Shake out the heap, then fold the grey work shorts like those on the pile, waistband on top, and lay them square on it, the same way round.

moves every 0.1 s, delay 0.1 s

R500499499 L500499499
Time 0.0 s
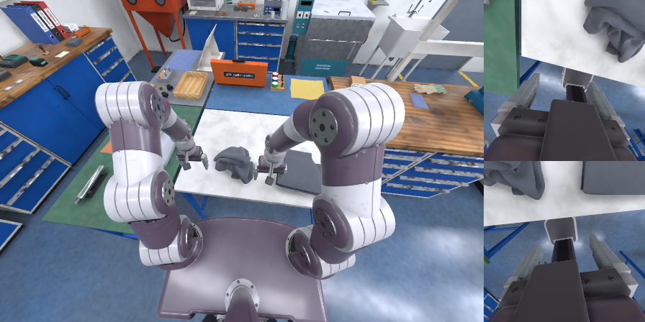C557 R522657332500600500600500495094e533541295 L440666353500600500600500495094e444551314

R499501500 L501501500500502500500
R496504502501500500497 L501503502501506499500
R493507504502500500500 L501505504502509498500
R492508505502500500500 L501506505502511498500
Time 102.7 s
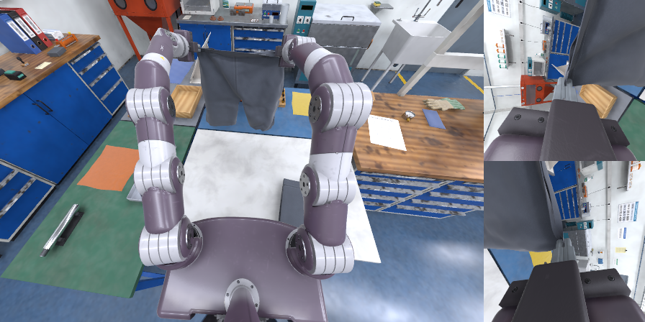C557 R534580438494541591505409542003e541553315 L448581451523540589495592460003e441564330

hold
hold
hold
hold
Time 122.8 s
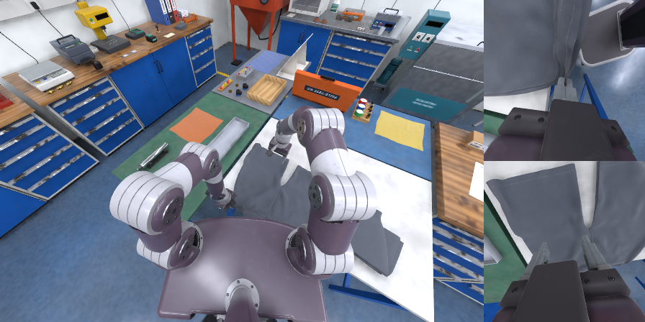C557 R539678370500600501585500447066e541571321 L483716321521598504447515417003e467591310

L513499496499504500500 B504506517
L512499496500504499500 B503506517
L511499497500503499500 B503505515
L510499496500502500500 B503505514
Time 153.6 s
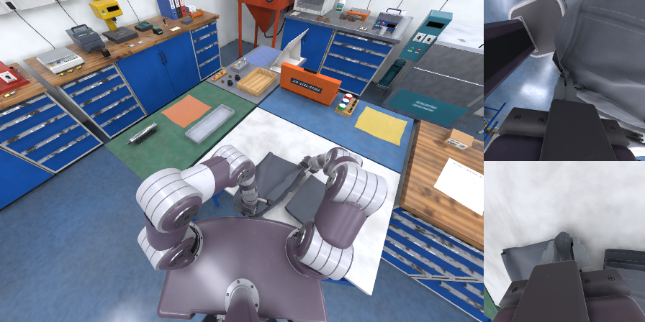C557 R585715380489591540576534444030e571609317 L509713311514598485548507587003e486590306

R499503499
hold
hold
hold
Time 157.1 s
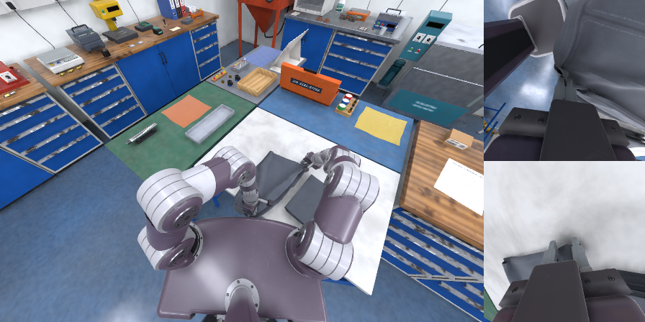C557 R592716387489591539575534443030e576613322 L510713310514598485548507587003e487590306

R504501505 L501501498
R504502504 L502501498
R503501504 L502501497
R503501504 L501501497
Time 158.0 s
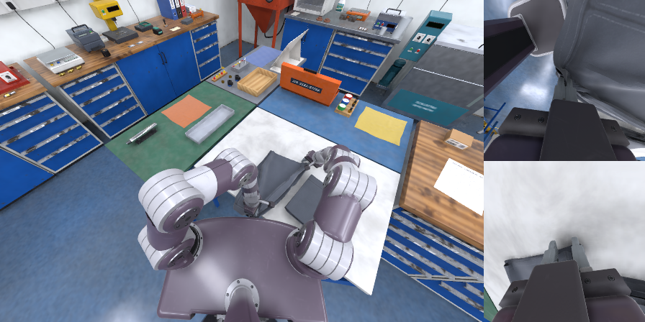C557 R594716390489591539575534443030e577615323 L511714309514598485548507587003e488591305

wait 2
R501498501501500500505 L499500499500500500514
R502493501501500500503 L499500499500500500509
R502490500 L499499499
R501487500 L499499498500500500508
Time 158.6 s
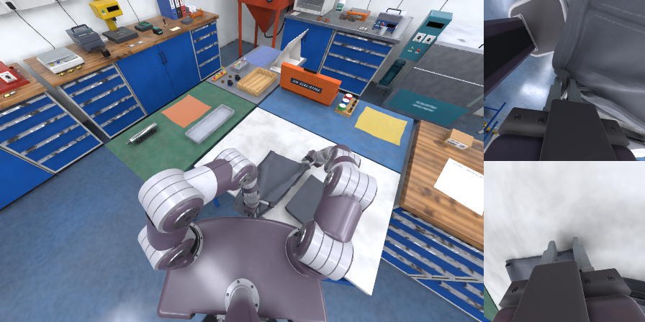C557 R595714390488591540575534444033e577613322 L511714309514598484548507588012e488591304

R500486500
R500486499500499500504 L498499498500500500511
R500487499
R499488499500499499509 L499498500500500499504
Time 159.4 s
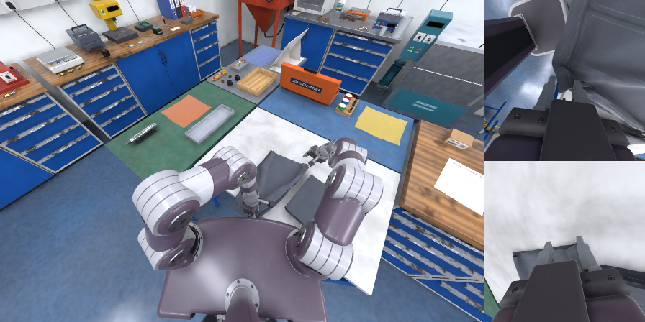C557 R594704389489593535583528451047e575603323 L511709309514598485548506588036e486584303

R474488486493482493500 L496474503498490501500
R469489483493482493506 L495480504496480503500
R466491480493481493500 L493484506494469504500
R464492479492481492505 L492486507493461504504
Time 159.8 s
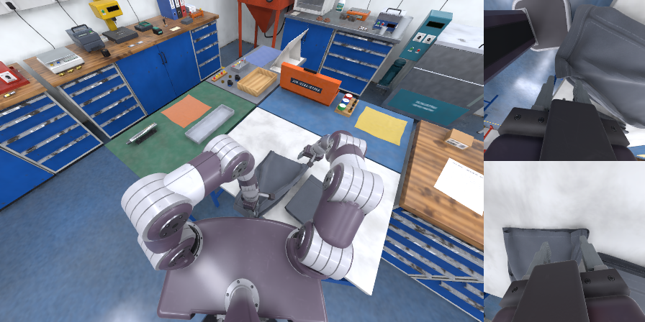C557 R584700384491597524594516471059e570596324 L509699311515598485533509594040e485577304

R464493479492481492500 L490487508492457505500
R466495479493481493504 L488487508492457505500
R468497480494482495500 L486488510493457505500
R470499481495482497500 L485489511493458505505
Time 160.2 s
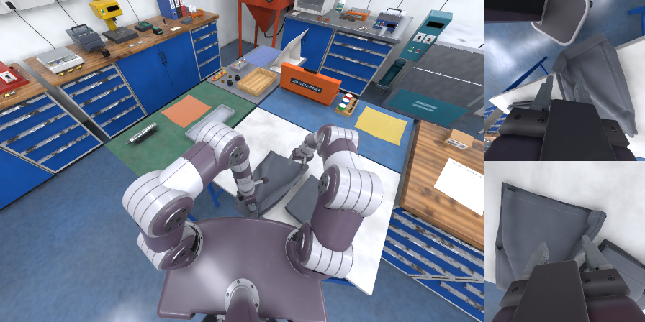C557 R568697374498599511600502502068e557587323 L505692315519597484462522590044e480569309

R471501482497482498500 L484490512493459505500
R472502483498482499505 L482491513493460505500
R474502484498483499500 L481492514493461505500
R475503484497484499500 L481493515493462504504
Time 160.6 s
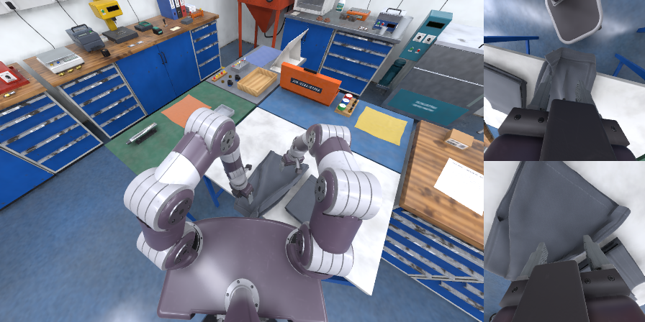C557 R557698367499600507597499526073e551585322 L499688321521597486419525554049e476565313

R475505484498484499500 L480494515494463504500
R476505484498485500504 L480495514494465505500
R479505485498486500500 L480496514495468505500
R480506485498487499500 L481497514495470504503
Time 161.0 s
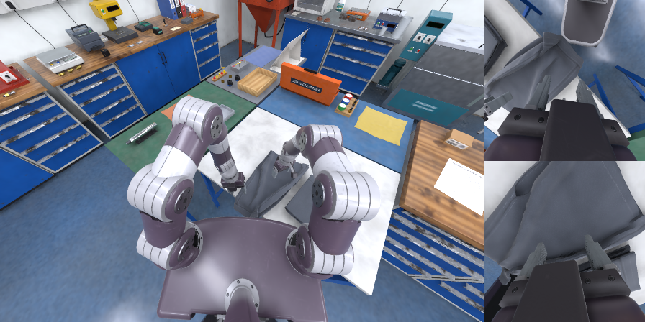C557 R546700360499600503587499549077e545584321 L490686328522597488402522498053e470562319

R481506486499488499500 L481498514495471503500
R482506487499489500503 L482499513496474503500
R485506489499490500500 L484499512497477503500
R487505491499492500500 L486499510497480503500
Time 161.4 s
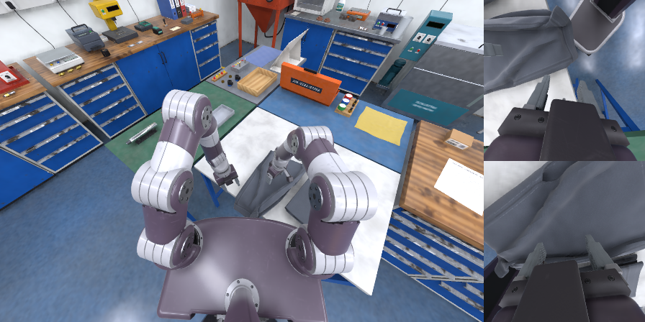C557 R537703354500600501575499566080e539585320 L481685335522597491414515451056e463561324

R493503494499495500500 L492500505498489502500
R498501497 L498500501500497501504
hold
L500499498500500500497
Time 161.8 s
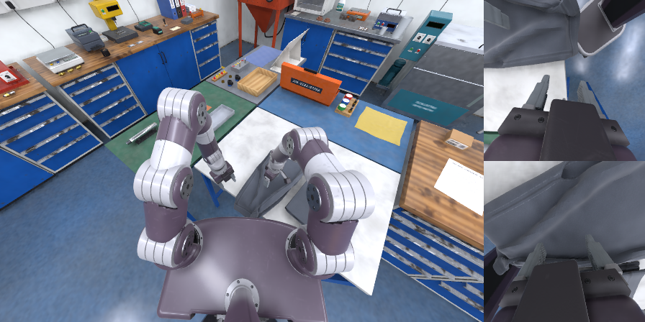C557 R535705352501600500571500571080e537586320 L479685338521597492422512438060e462561325

L500499498
hold
hold
hold
hold
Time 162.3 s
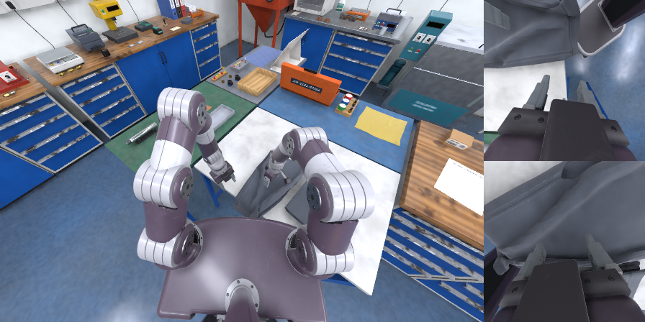C557 R535705352500600500571500570080e537586320 L479685338521597491422511438057e462561325

L501499499
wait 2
L500500499
hold
R499501498
R494508497
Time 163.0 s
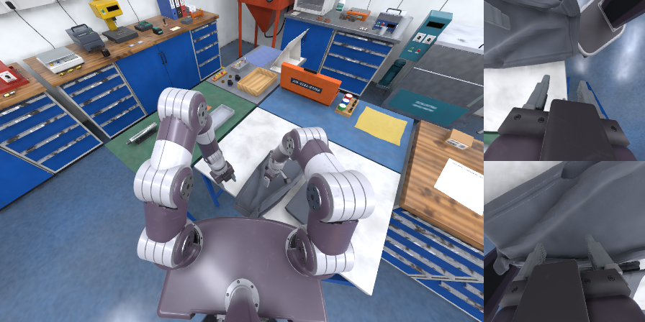C557 R535705352500600500571500570080e537586320 L479685338521597491422511438057e462561325

R488515496
R487517496
R490515495
R493511494
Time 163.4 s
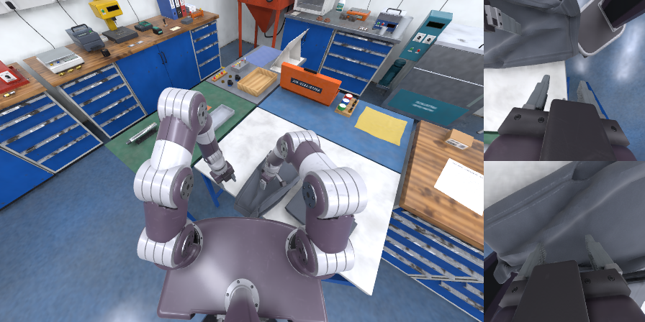C557 R530712351501600499571500570080e534592321 L479685338521597491422511438057e462561325

R496508493
R501505493
R505503492
R509501490
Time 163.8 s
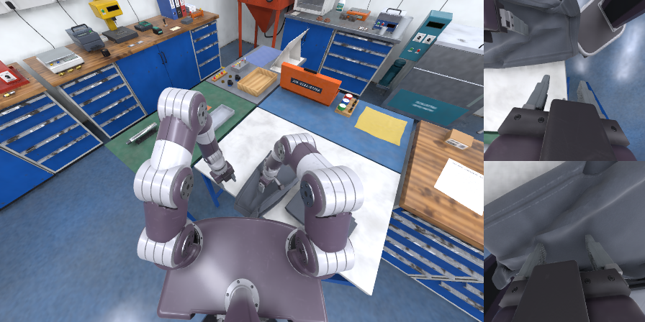C557 R530715348500600500571500570080e534593321 L479685338521597491422512438057e462561325

R511501488
R512500487
R513499486
R515500484e511498493
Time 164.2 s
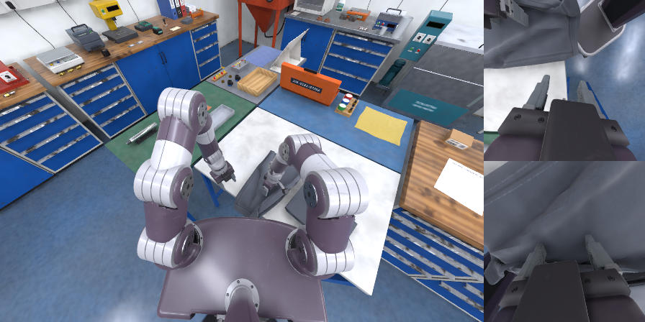C557 R534716343500600500571500570080e536592320 L479685338521597491422512438057e462561325

R516500483
R516499483
R516499482
R515500483
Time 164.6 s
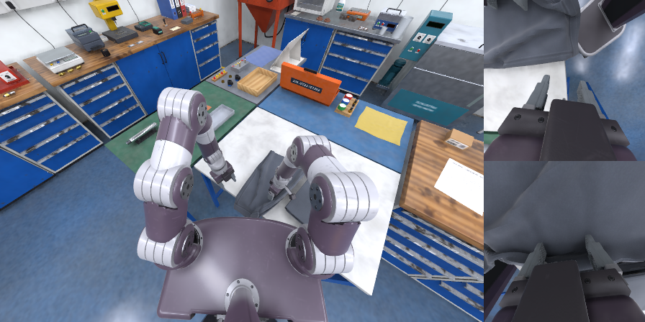C557 R542715335500600500571500570080e542590317 L479685338521597491422512438057e462561325

R514500484
R513500486
R511499488
R509497489
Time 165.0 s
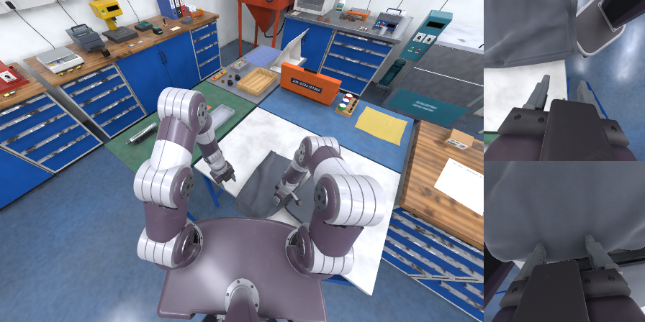C557 R547716330500600500571500570080e546590316 L479685338521597491422512438057e462561325

R507495492
R506492493
R505490495
R502493496
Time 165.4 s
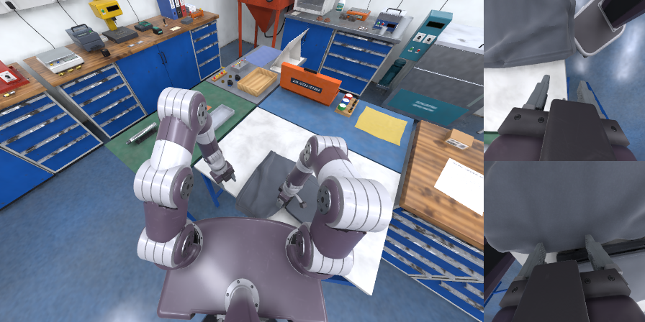C557 R550713327500600500571500570080e549587314 L479685338521597491422511438057e462561325

hold
hold
hold
hold
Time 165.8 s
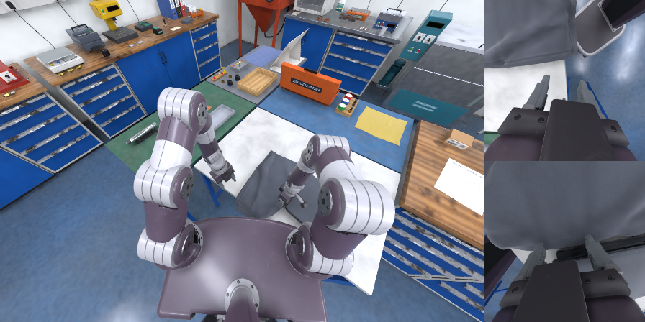C557 R551712326500600500571500570080e549586313 L479685338521597491422511438057e462561325

hold
hold
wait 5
R500493499 L500499501503497498505
R500487499 L500500504506495496504
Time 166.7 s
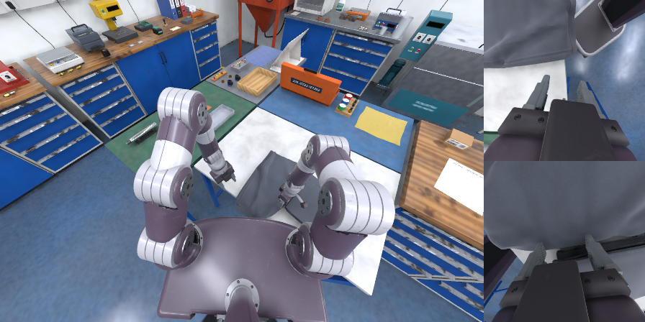C557 R551712326500600500571500570080e549586313 L479685338521597491422511438057e462561325

R499483500 L499500506509493495500
R499482500 L499500507510492495500
R499480500 L499500508510491494500
R498480501 L499500510511490493505
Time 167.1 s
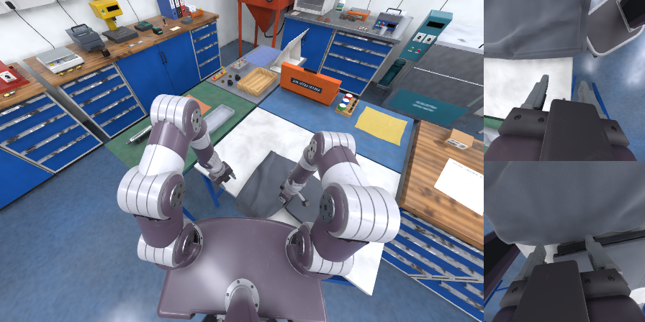C557 R551705326500600500571500570080e549580311 L479685341528596505430524433061e458563319

R498481502 L499501510513489493500
R498482503 L499501510514489493503
R497484503500497500500 L499500510514488493500
R496486504500493500500 L500500511514488492503
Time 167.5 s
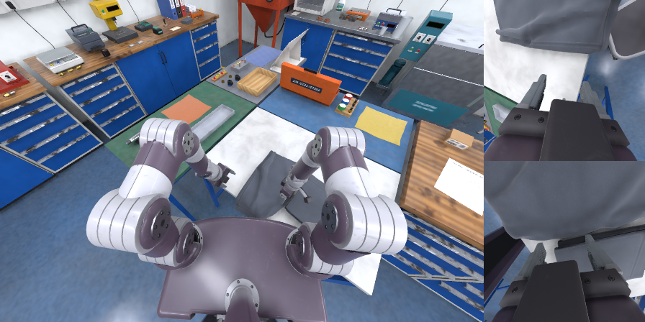C557 R550696328500600500571500571080e547571307 L479686347536588531447547429069e453570304

R494488506500487500500 L500501511514488491500e497517485
R491489509500483500500 L500501511513488492500
R487489513500482500500 L499501512514488492500e502515503
R484490514500482500500e490497501 L500500511514489492505e504515514
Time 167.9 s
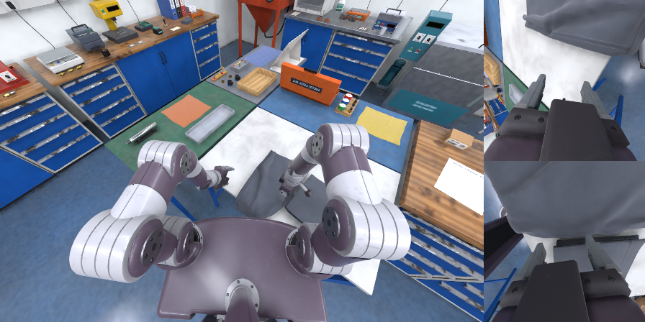C557 R547691331501600500557499582080e546568306 L479686352539576552464564432072e453576299

R483493515499483500500 L499500510513489493500e506517515
R482494516500484501500 L500501509512489493500
R482495515500485501500 L500501509511490493500
R482496515500487500500 L500500507511492494503e510519516
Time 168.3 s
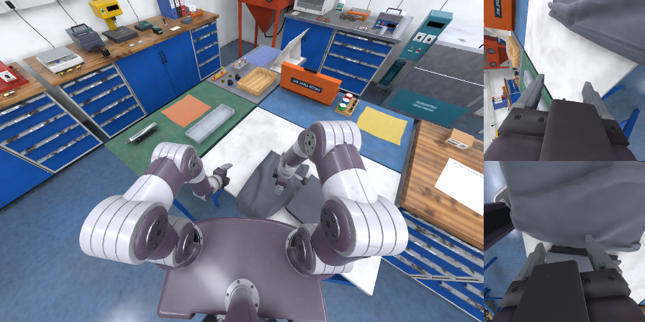C557 R539687339500600500531500595080e540567308 L478686357535558573485581443077e456585305

R484497514500489500500 L500500506509493495500
R487498512500490501500 L501500505507494495500e510515510
R492499506 L501500502505496497500
R498499501501498500500
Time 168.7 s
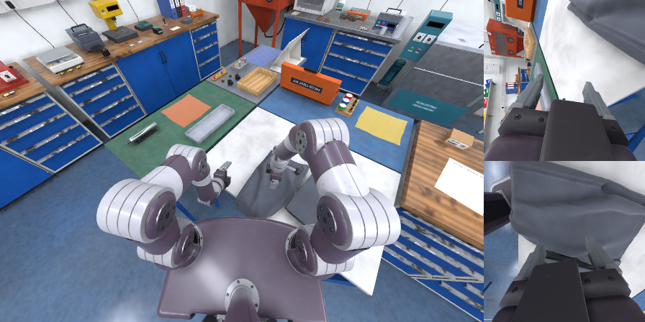C557 R533687344500600499516501599080e537569310 L478687360531547582496587452080e459590309

R500499499501500500500
R500499498
L500499499
B496503494
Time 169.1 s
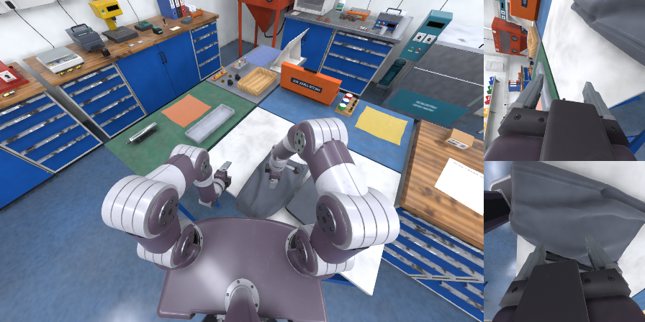C557 R532686345500600500514500599080e537569310 L478686360531545584497588453080e460591310

B488510485
B480517474
B472524464
B466530456
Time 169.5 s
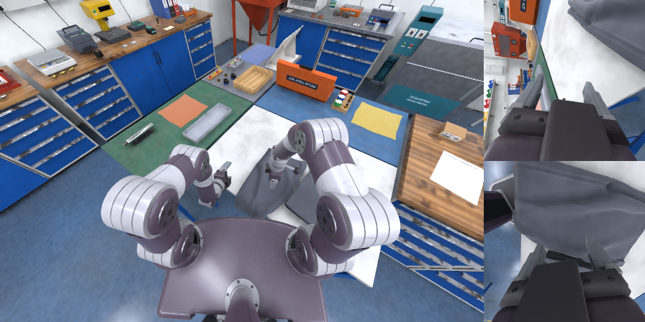C557 R532687343500600500515500599080e535568305 L478686359531545584497588453080e458591307

B461535448
B457539442
B454542438
B452543436
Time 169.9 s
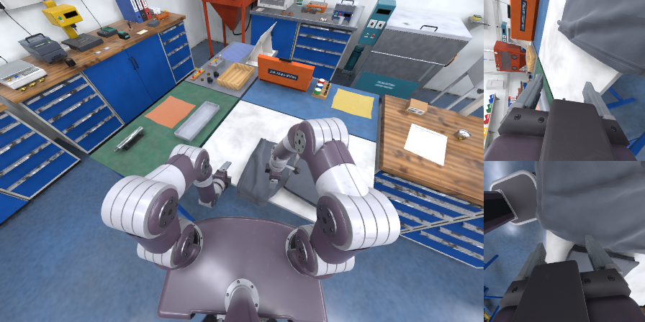C557 R532686344500600500515500599080e536568309 L478686360531545584497588453080e459591309

B451544435
B453543437
B455541440
B458538444
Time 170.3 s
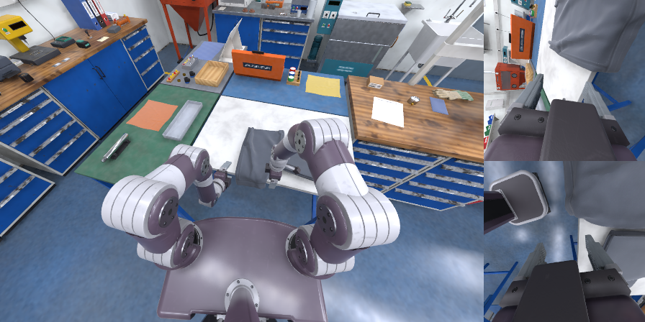C557 R532686345500600500515500599080e537569311 L478686361531545584497588453080e459591310

B463534450
B469527459
B476521468
B484514478
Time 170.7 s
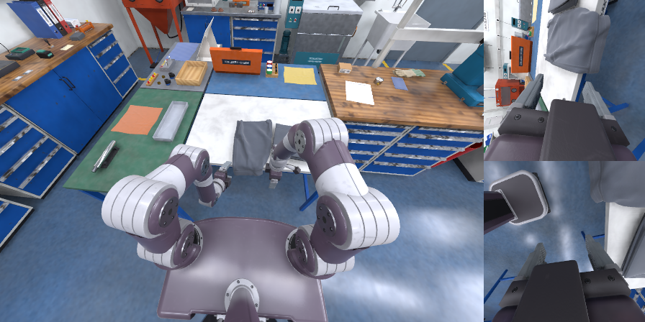C557 R533686345500600500515500599080e538569311 L479686361531545584498588453080e460591311

B492507489
hold
hold
hold
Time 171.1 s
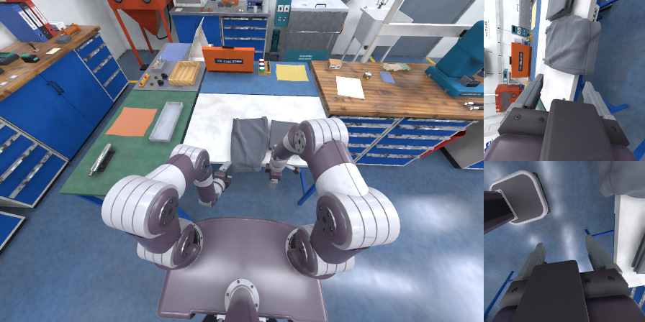C557 R532686345500600500515500599080e537569310 L478686360531545584497588453080e460591310

hold
hold
hold
R500502501501499500500
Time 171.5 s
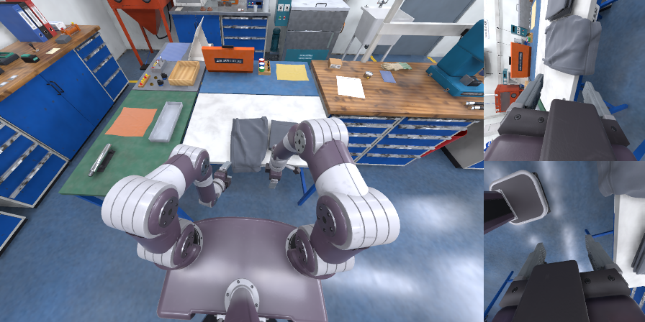C557 R532686344500600500515500599080e537568310 L478686360531545584497588453080e460591310

R500510507503497500500
R501518513506495501500
R501526518510492501500
R501534521513490500500e500527517
